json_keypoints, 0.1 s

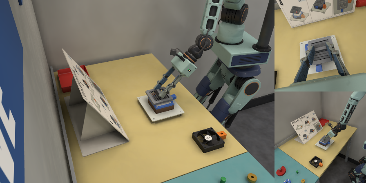R 477 273 98, 67 8 -74, 21 -97 8, 43. Base. Camera 725 1173 741, -12 -81 -57, -99 16 -2
{"arm": {"points": [397.0, 263.4, 186.3, 470.5, 303.9, 95.0, 483.8, 242.9, 100.1]}, "base": [0.0, 0.0, 0.000]}

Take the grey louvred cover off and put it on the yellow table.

{"arm": {"points": [398.2, 255.1, 204.9, 473.3, 291.2, 114.5, 484.3, 239.0, 118.6]}, "base": [-0.1, 0.1, 0.000]}
